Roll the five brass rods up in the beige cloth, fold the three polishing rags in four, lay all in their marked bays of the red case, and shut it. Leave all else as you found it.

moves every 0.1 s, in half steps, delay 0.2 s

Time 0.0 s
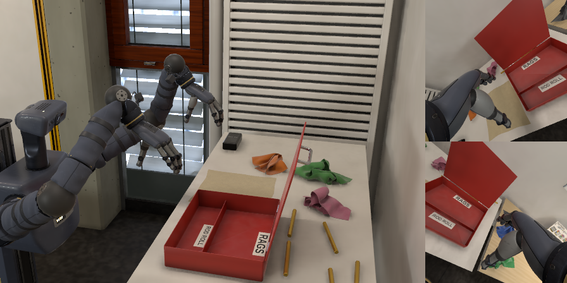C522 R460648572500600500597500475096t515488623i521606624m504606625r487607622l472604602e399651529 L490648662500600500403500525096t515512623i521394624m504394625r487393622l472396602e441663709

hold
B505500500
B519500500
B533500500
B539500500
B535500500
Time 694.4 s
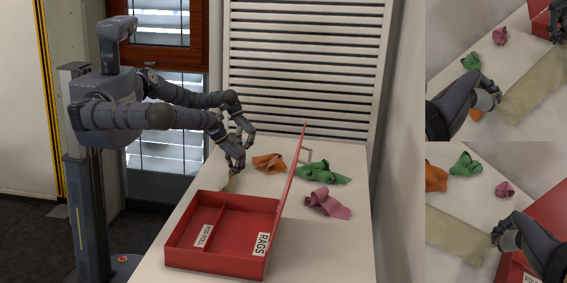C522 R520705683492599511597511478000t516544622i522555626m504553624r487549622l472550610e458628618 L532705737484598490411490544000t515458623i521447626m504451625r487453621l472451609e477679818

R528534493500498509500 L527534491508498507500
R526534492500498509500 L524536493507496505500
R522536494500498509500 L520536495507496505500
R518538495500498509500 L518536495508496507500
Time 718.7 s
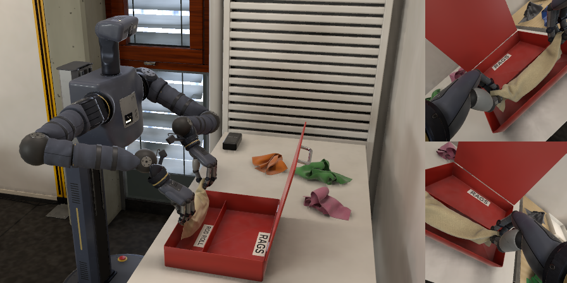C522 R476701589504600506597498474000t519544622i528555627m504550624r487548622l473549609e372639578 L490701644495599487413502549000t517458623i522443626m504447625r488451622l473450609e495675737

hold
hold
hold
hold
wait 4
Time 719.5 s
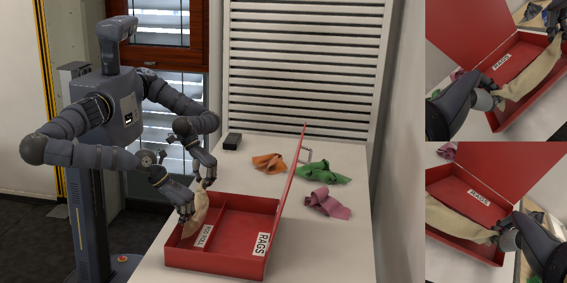C522 R476701589504600506597498474000t519544622i528555627m504550624r487548622l473549609e372639578 L490701644495599487413502549000t517458623i522443626m504447625r488451622l473450609e495675737

hold
hold
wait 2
R498502501 L498502501
R498510501 L498512501
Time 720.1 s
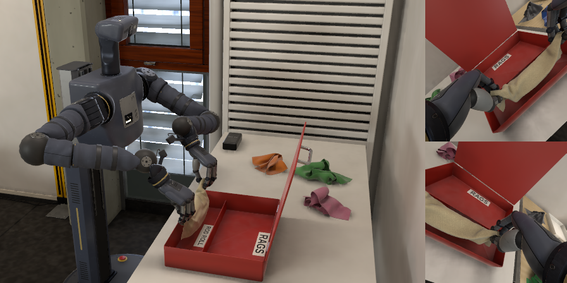C522 R476701589504600506597498474000t519544622i528555627m504550624r487548622l473549609e372639578 L490701644495599487413502549000t517458623i522443626m504447625r488451622l473450609e495675737

R498518501 L498520501
R498522501 L499524503
R498524501 L499524503
R498522501 L499522503
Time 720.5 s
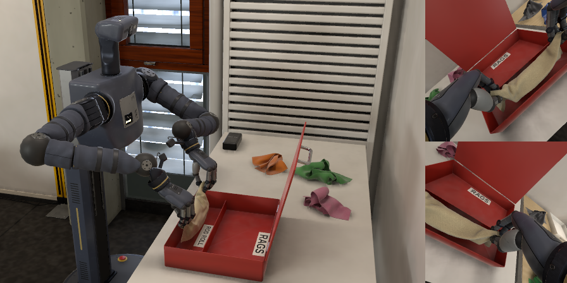C522 R476704589504600506597498474000t519544622i528555627m504550624r487548622l473549609e372639578 L490705643495599487413502549000t517458623i522443626m504447625r488451622l473450609e495677737

R498520501 L498520504
R499518503 L498518504e500504504
R499516503 L498516501
R498514501 L501514502
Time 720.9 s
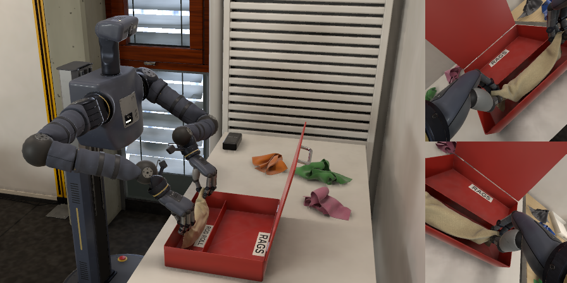C522 R476710589504600506597498474000t519544622i528555627m504550624r487548622l473549609e374639578 L490711643495599487413502549000t517458623i522443626m504447625r488451622l473450609e493680739

R502512499 L501512502
R504510500 L505510501
R509508500 L509508500
R513506499 L512506500
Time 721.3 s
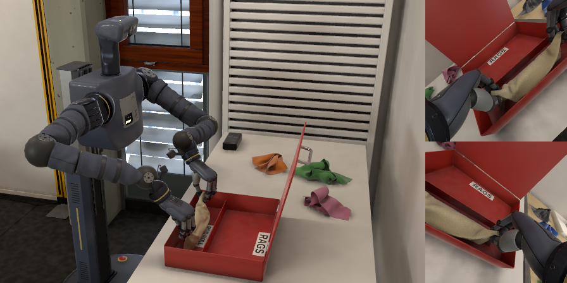C522 R476715589504600506597498474000t519544622i528555627m504550624r487548622l473549609e376640578 L490715643495599487413502549000t517458623i522443626m504447625r488451622l473450609e493681739

R512504498 L513506499
R511504499 L513506499
R512506498 L511506499
R512504498 L512504500
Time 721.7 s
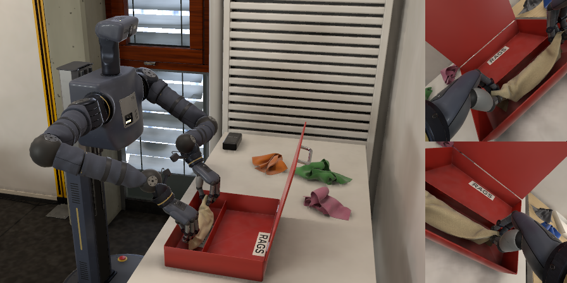C522 R479717588504600506597498474000t519544622i528555627m504550624r487548622l473549609e379639577 L493717642495599487413502549000t517458623i522443626m504447625r488451622l473450609e493682740

R512504498 L513504499
R512504498 L513504499
R511504499 L512504498
R511504499 L511504499
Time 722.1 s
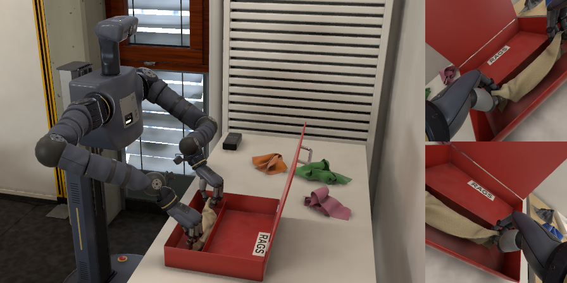C522 R482719587504600506597498474000t519544622i528555627m504550624r487548622l473549609e383639577 L496719642495599487413502549000t517458623i522443626m504447625r488451622l473450609e493682740

R511504499 L509506500
R507504500 L507508500
R503504501 L504508502
R498506501 L499508503
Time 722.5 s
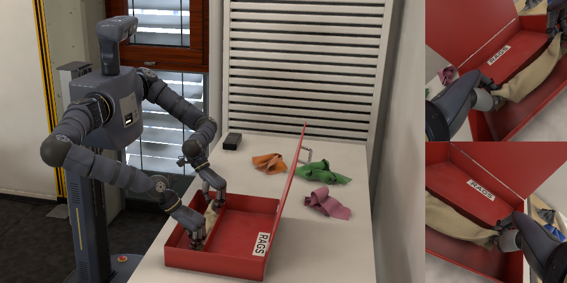C522 R485721587504600506597498474000t519544622i528555627m504550624r487548622l473549609e387639577 L499721641495599487413502549000t517458623i522443626m504447625r488451622l473450609e492682740

R496510500 L498508504
R496510500 L498510504
R497510499 L498510504
R497512499 L498512504
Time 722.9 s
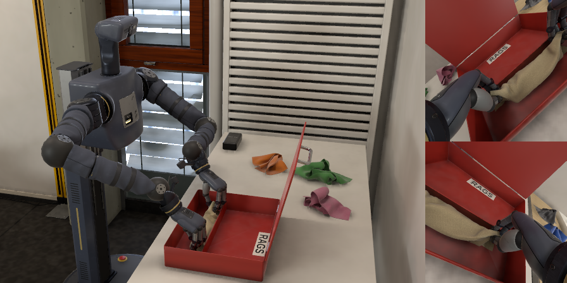C522 R484723587504600506597498474000t518544622i528555626m504550624r487548622l473549609e388640577 L499723641495599486413503549000t517458623i522443626m504447625r488451622l473450609e492683740

R496512500 L498512504e501498502
R493510500 L498512504t501477489i498518493m501507497
R495510499 L498510504t500481492i498516494m501505498
R497508499 L497510502t501478490i499517493m500506497
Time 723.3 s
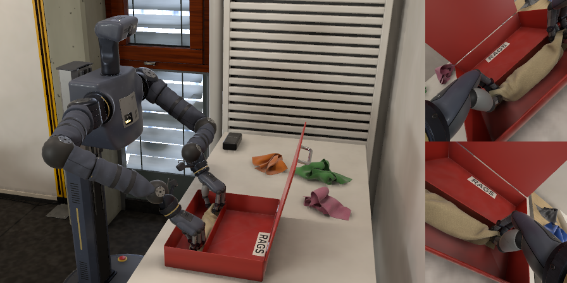C522 R484726586504600506597498474000t518544622i528555626m504550624r487548622l473549609e388640577 L498726642496599486413503549000t517458623i522443626m504447624r488451622l473450609e492684741

R498504501 Lt502475488i500519492m500507497
Lt502473487i499520492r500501500
R500500500 L503502501
hold
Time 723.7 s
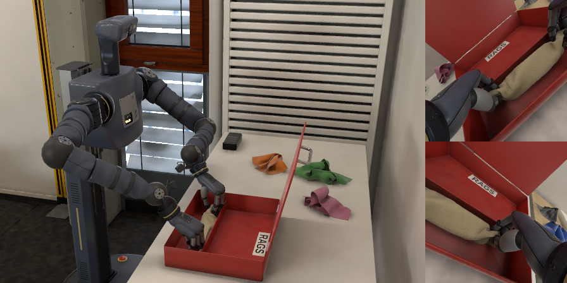C522 R483727586504600506597498474000t518544622i528555626m504550624r487548622l473549609e388641577 L497727642496599486413503549000t518459623i523444626m504448625r488451622l473450609e492684741

Li503521491m501506497l500501500
Lt501475487r500501500
hold
hold
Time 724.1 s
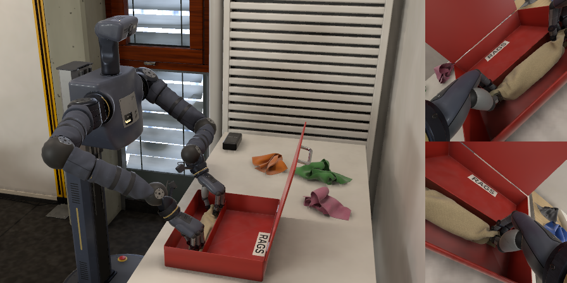C522 R483727586504600506597498474000t518544622i528555626m504550624r487548622l473549609e388641577 L498727642495599487413503549000t520456623i519442627m504451624r488452622l473450609e492684741

Lt496482492i498517493m500502499
Lt495490497i498513496m499498501
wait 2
R500502500 L499500503m500501500
R499502498 L499502503t496489495i498514495
R498504497e494510501 L499506505
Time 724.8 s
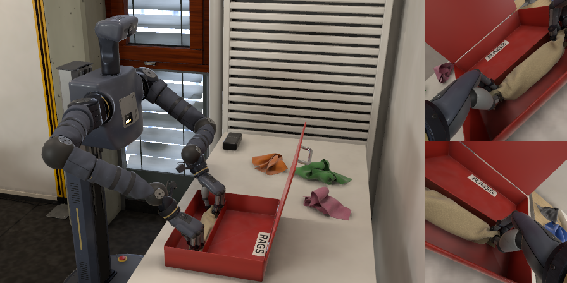C522 R483727586504600506597498474000t518544622i528555626m504550624r487548622l473549609e388641577 L498727642495599486413503549000t520457624i522442627m504451623r488453622l473451609e492684741

R495506496e494510501 L499506505i499514495
R495506496e496504500 L499506505
R498504497e500500500 L499506505
R499504498e503504501
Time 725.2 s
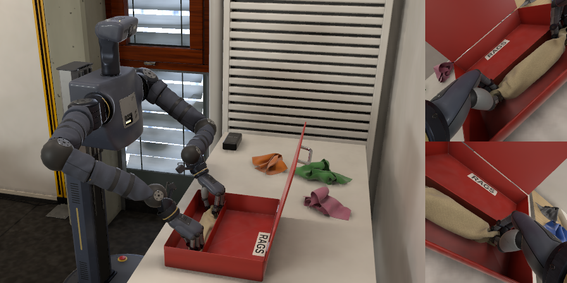C522 R482728585504600506597498474000t518544622i528555626m504550624r487548622l473549609e387642577 L498728643495599486413503549000t520458623i521443627m504453623r488453622l473451609e492685742

L499502503t497488495
R500502500 L501502502t497487495i498514495
hold
Lt497485494i498515494
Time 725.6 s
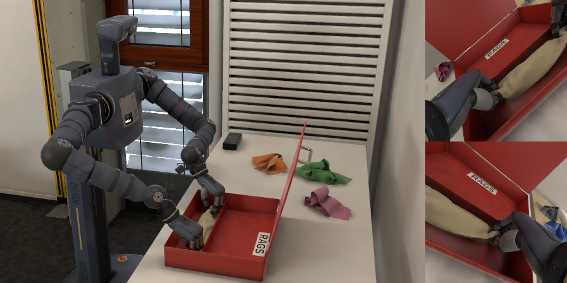C522 R482729585504600506597498474000t518544622i528555626m504550624r487548622l473549609e387643577 L497729644495599486413503549000t520458623i522443627m504452623r488453622l473451609e491685743

Lt498483493i499517494m500501499
Lt498481492m500502499
Lt499479491i499519493
Rt500523489i492481492l499501500 Lt499479490r500499500
R498500501t499511495i493489495m500503500r500507501l499506501 Lt497490495i499510496m500495501r499493501l498493501
R497500499t497491500i494504498m500513501r499518502l498516501 L498500501t496508500i499496498m500488502r500487500l498486501
Rt497480502i496513499m500517501r500517500l499518500 L497500502t495518501i500489498m500483502r499477502l500480500
R499500498t498478503i498514499m500512501r501512499l501518499 Lt495521501i499488498m500478502r499484500l501486500
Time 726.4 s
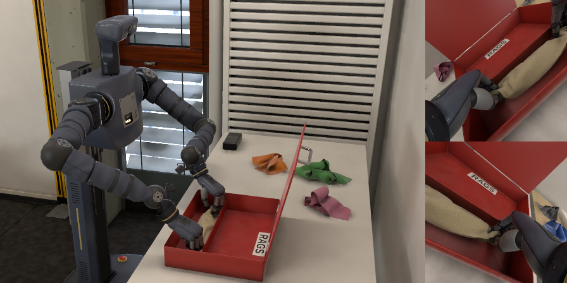C522 R482729585504600506597498474000t517545622i526556627m504552624r487551622l472552610e387643577 L497729644495599486413503549000t520457623i521442627m504452623r487450622l472448610e491686743

Rt499484502i498512500m500516502r501508498l502508499 L504502500t498515501m500482501r500488499l501493499
Rt500494501i498504500m500514502l501505500 Lt500505500i500496500m500485500r501490498l501496499
R504502500t500499500m500513501 Li500500501m500488501r501489499
Rt500501500m500512501l500501500 Lm500489501r501490500
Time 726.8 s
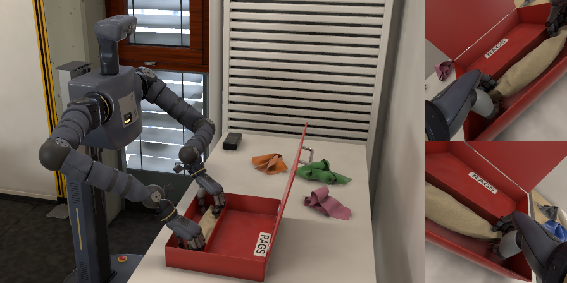C522 R481729585504600506597497474029t515524625i522570625m504564624r488567622l472571609e386643577 L496729644496599486413503549029t515477624i521430625m504434624r487434621l472431610e491686743

Ri500499500 Li500501500
Rm499506501 Lm500495501
Rm499504501 Lm499497501r500498501
Rm499502501 Lm499499501r499500501
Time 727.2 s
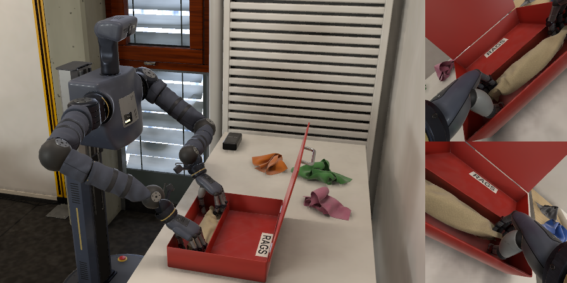C522 R481729585504600506597497474033t515524625i521570625m504574625r487570621l472572609e386643577 L496729644496599486413503549033t515476624i521431626m504426625r489426621l473429609e491686743

Rm500500501 L504500500t500494499i500503499m499499500r499502501l500502500
Rm500499501 Lt501483496i500509498m500503499r499507500
R503498498m500499500 Lt502473491i500514496m500507498r500507500
R502496499m500498500 L503496501t502477492i500513497m500507498r500507500l500502500
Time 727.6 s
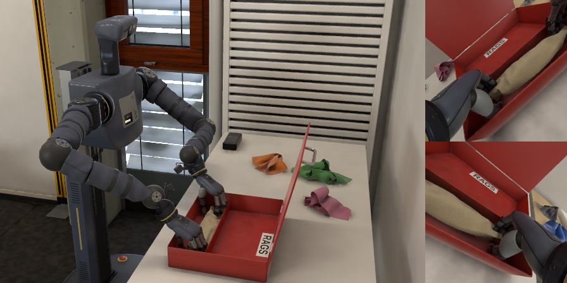C522 R481729585505600506597497474033t515524625i521569625m504574626r487570621l472572609e386643577 L496729644496599486413503549030t515473624i521432625m504425625r488426622l473429609e491686743

R500488500 L501488502t501491497i500506499m500504499r500505500l500503500
R499478498m500498500 L501480502t500506503i500500501m500500501r500504500l500504500
R498472497 L498472501t499513505i500497502m500498502r500504500l500504500
R497468499m500498499 L498466501t499514505i500496502r500503500
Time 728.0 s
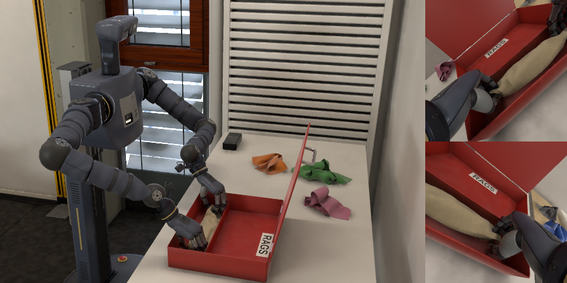C522 R482727585504600506597498474032t515524625i521569625m504572626r487570621l472572609e386642577 L497727645495599486413503549003t516455619i521441623m504432623r488434622l473432609e492685744

R501460502 L500460500i500497501r500503500l500502500
R501454502 L503454501l500502500
R503444501 L503444501t500508501i500493500r500492500l500493500
R504436502 L504436502l500492500e517466493
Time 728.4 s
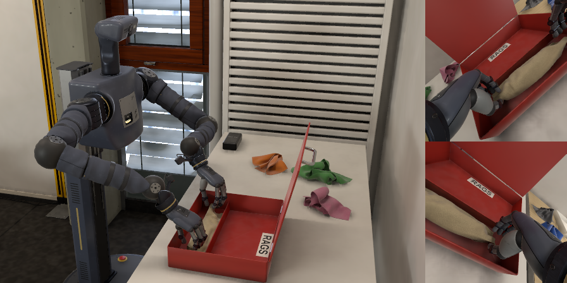C522 R482719584504600506597497474031t515524625i521569625m504570625r487570621l472572609e383641577 L497719645495599486413503549020t515468624i521437625m504430625r488438622l472436609e493683743

R502440503 L504440502r500493500
R501454502 L504452502
R501470502 L502470499
hold
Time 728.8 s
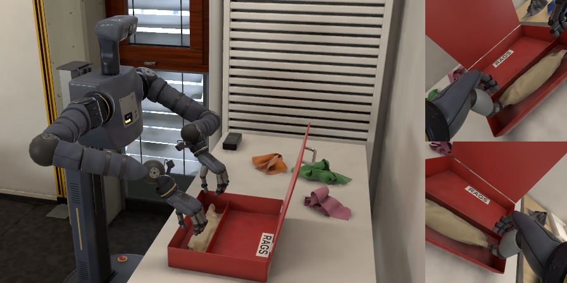C522 R482706585504600506597497474031t515524625i521569625m504570625r487570621l472572609e379639577 L498706645495599486413503549030t515475625i521431625m504430625r488430622l472429609e496677742

L500498500
hold
Ri500501500r500501500l500501500 Lr500499500l500499500
R504496511t500493500i500507500m500507500r500508500l500508500 L504496511t500508500i500493500m500493500r500492500l500492500
R508490530 L508490530
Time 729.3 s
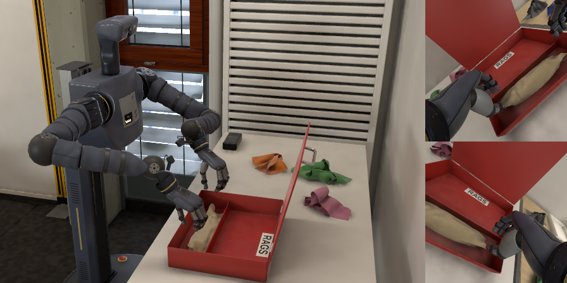C522 R482704585504600506597498474031t515524625i521569625m504570625r487570621l472572609e378638577 L498704645495599487413503549030t515476625i521430625m504430625r488430622l472428609e497675741

R514482557i500506500 L516484556500498500500
R520476579 L519478577500496500500
R524476590e546482499 L523476588500496500500e520490579
R525480592e554480501 L524482590500496500500e515488583
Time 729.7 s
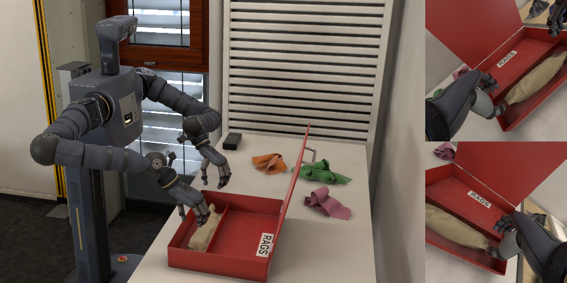C522 R484702591504600506597498474043t515518625i521576625m504576625r487577621l472579609e381638577 L500702651496599486413503549044t515483625i521424625m504424625r488423622l472421609e498675747

R524488590501500497500e559484503 L523488588
R524496590 L521496589502498499500
R524500590502498499500 L521500589502496499500
R525500592500496500500 L524502590500496500500
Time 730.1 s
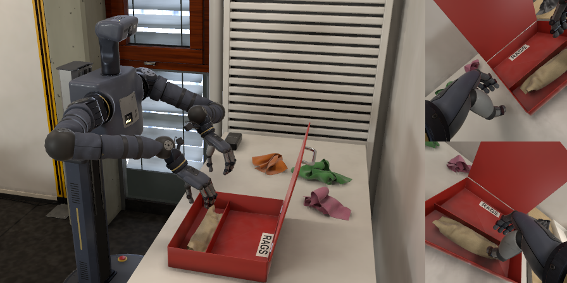C522 R489698611505600506597497474044t515517625i521577625m504577625r487578621l472580609e392634577 L505698671496599486411503546045t515483625i521424625m504423625r488422622l472421609e501674766

R526500594 L527500591499496498500
R527502591501498497500e584492526 L525500592
R527502591501498497500 L524502590500498500500e472478601
R527500591 L524502590500496500500
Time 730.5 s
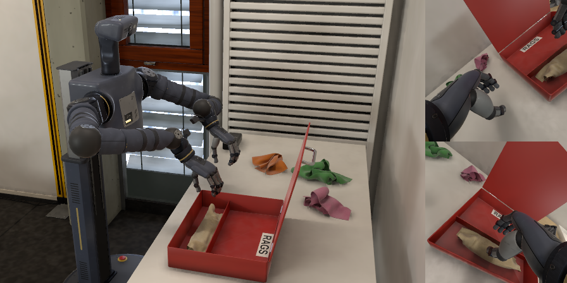C522 R495698631505600507597496476044t515517625i521577625m504577625r487578621l472580609e410633580 L510698691498599486410505543045t515483625i521424625m504423625r488422622l472421609e499673787

R529500592502496499500 L525500592499496498500
R529502592501496497500 L525502592499496498500
R529502592 L524502590
R528502590499498498500 L526502589500496500500
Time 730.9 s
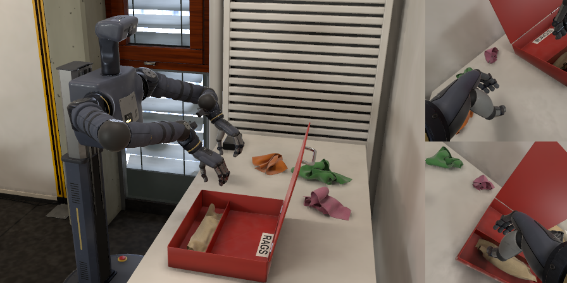C522 R501698652506600507597495478045t515517625i521577625m504577625r487578621l472580609e429632588 L516698711499599485409506541045t515483625i521424625m504423625r488422622l472421609e491668808

R530502589501496497500 L526502589
R530504589 L526502589500496500500
R529504587502498499500e560504569 L523504588499496498500
R531504586501496497500e555500572 L525506587
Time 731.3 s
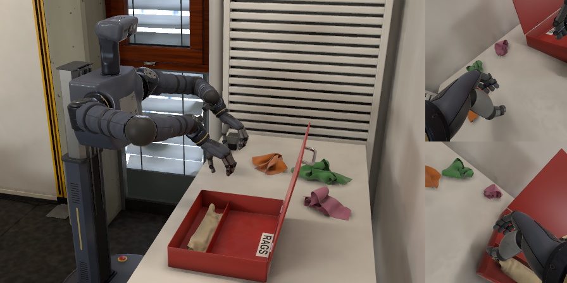C522 R508698672508599507598494480045t515517625i521577625m504577625r487578621l472580609e446633601 L521699731500599485408506539045t515483625i521424625m504423625r488422622l472421609e478659827

R531510586e551506577 L525510587501496497500
R531516586499496498500e545520575 L524516586
R534522584499496498500e541526580 L524520586499496498500
R536524583500496496500e535520581 L524524586499496498500
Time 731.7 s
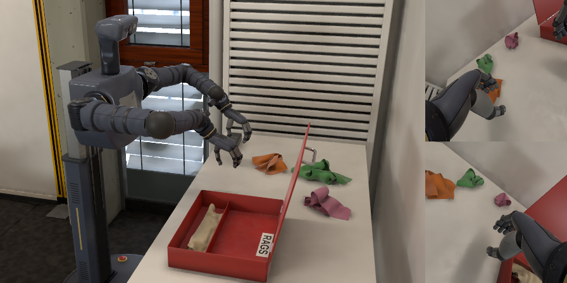C522 R515700691509599508598493482045t515517625i521577625m504577625r487578621l472580609e459634618 L527700750502599485407508536045t515483625i521424625m504423625r488422622l472421609e465648838

R534528584501496497500e530530580 L523530584499496498500
R537528585501496497500e521558573 L525530585499496498500
R532526572501496497500e511572560 L521526573499496498500
R524522553501496497500e503564546 L515520554
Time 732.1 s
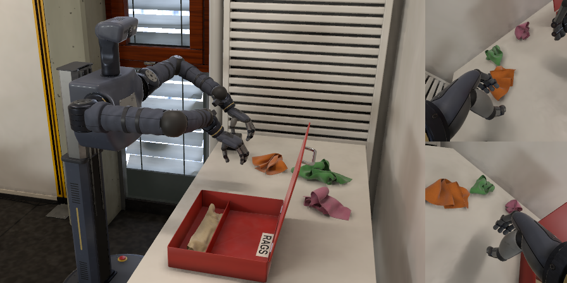C522 R523705710509599507598492485045t515517625i521577625m504577625r487578621l472580609e467640636 L532706769504599484406509534045t515483625i521424625m504423625r488422622l472421609e455639843

R514512529e500540528 L509510532
R505506509 L502504512
hold
R500498500
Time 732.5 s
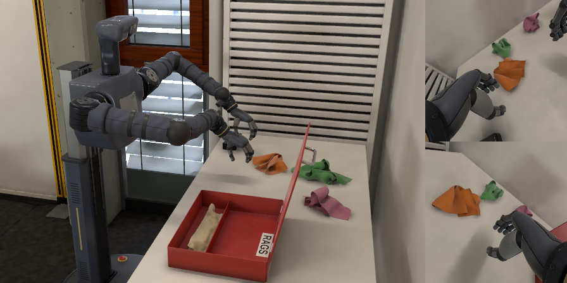C522 R528710723510599508599491487045t515517625i521577625m504577625r487578621l472580609e468653647 L536710782505598483406510532045t515483625i521424625m504423625r488422622l472421609e452635844

hold
hold
R499500498
L500500496
R500500496500502500500 L501500495 B500500502
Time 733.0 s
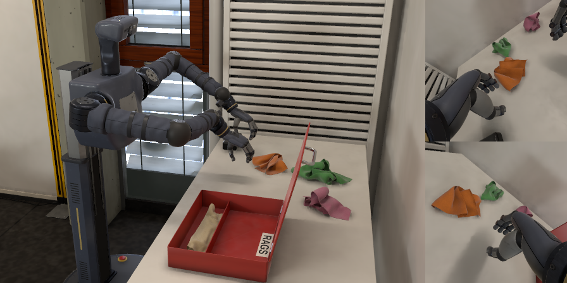C522 R528710723511599508599490487045t515517625i521577625m504577625r487578621l472580609e468653647 L536710782505599483406510532045t515483625i521424625m504423625r488422622l472421609e452635844

R501500495 L504500495 B500500504
R501500495 L504500495 B499500506
R501500495 L503500494499502498500 B499500507
R500498491500502500500 L504498491 B499500508
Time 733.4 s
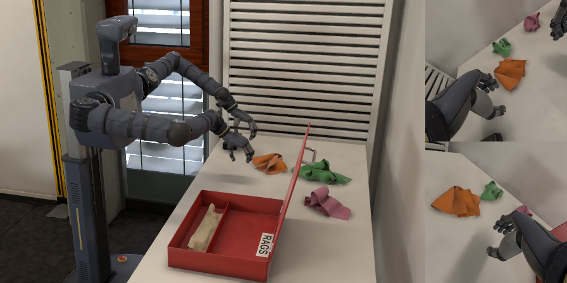C522 R529710723511599508599490487045t515517625i521577625m504577625r487578621l472580609e469653647 L536710782505599484406510532045t515483625i521424625m504423625r488422622l472421609e452636844

R502498487 L507500484500502500500 B499500509
R504500484500504500500 L510500481500504500500 B499500511
R505500481 L512500481500504500500 B498500512
R504500479500504500500 L511500480500504500500 B498500513
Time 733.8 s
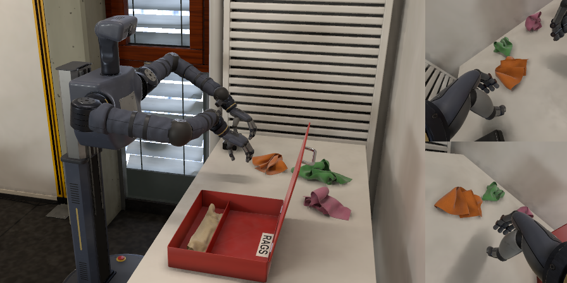C522 R528710724511599508599490488045t515517625i521577625m504577625r487578621l472580609e470653648 L535710783505598483405510531045t515483625i521424625m504423625r488422622l472421609e450638845

R502500476500506500500 L512498477502504499500 B498500514
R503500473499506498500 L515498473502506499500 B498500516
R505500472500504500500 L517500469500506500500 B498500517
R505500469500506500500 L518500467500506500500 B498500518
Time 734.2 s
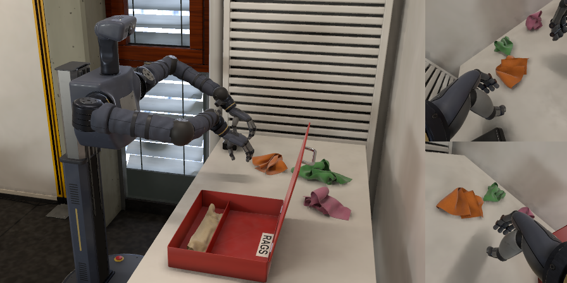C522 R528710725511599508599490489045t515517625i521577625m504577625r487578621l472580609e471653648 L535710785506599484405510530045t515483625i521424625m504423625r488422622l472421609e448642846

R506500467500508500500 L520500466500506500500 B498500518
R505500465500506500500 L520500463500506500500 B498500519
R506498462500506500500 L521500460500508500500 B497500520
R506500462500508500500 L523498459500508500500 B497500521
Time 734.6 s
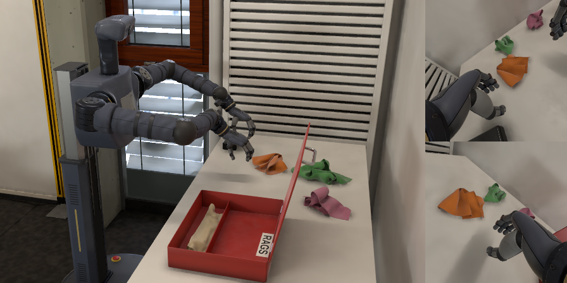C522 R528710726511599508599490489045t515517625i521577625m504577625r487578621l472580609e474652648 L534710786506599484405510530045t515483625i521424625m504423625r488422622l472421609e446648847

R506500462500508500500 L523498459500508500500 B497500522
R507500459500508500500 L523500459500508500500 B497500523
R507500457500508500500 L525500456499508498500e537516481 B497500523
R506500455498508501500 L526500453500508500500e540520477 B498500523
